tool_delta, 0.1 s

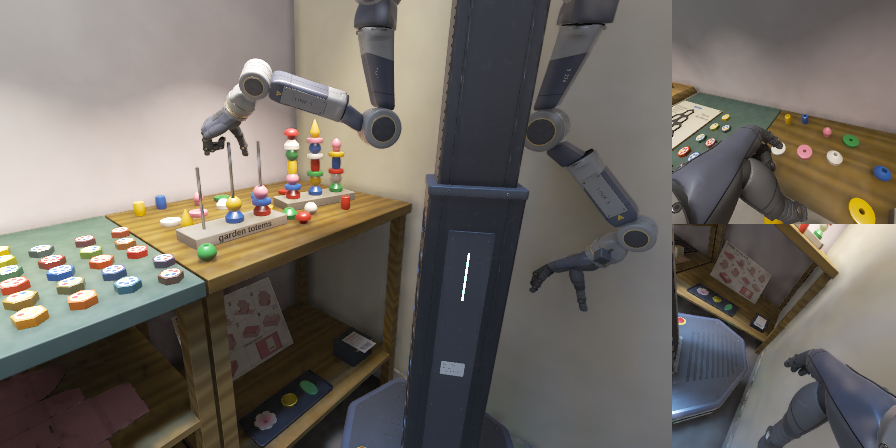R 580 466 799, 0 100 0, -62 0 78, 96, tips 15 -12 123, 21 106 124, 4 106 125, -13 107 122, -28 104 102. L -292 123 943, -1 87 50, 100 1 2, 59, tips 15 3 124, 15 -97 126, 7 -43 74, -10 -40 64, -21 -39 59. Base. Camera 1172, 0 32 95, 100 -1 0

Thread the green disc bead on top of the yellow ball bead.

R500500500 L548482516501498499501t500500500i500500500m500500500r500500501l500500500 B500500500
